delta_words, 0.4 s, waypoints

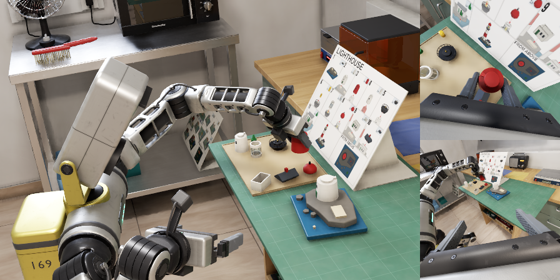R -74 648 893, 39 42 82, 91 -5 -41, 110. L 167 821 1541, 42 81 41, 70 0 -71, 47. Base. Camera 927, -5 46 89, 99 10 0

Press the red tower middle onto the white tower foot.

R right 0 L right 10 up 21 near 33 cw 26 close 10 B500500500
